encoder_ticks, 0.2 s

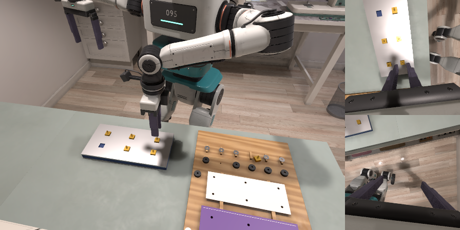R joints 118 79 -88 128 -66 110 -127, 299 -329 230, 0 0 -100, 0 -100 0, 128. L joints 105 30 -110 97 -78 76 -6, 468 127 82, 0 0 -100, -94 -35 0, 28. Torso joints 318. Base. Camera 857 422 587, -64 -38 -67, -51 86 0
3395,2952,1048,3508,1294,3296,605,128,3244,2390,794,3156,1155,2914,1982,28,318,0,0,2048

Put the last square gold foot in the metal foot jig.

3395,2952,1048,3508,1294,3296,606,128,3272,2393,816,3150,1185,2951,1974,28,318,0,0,2048
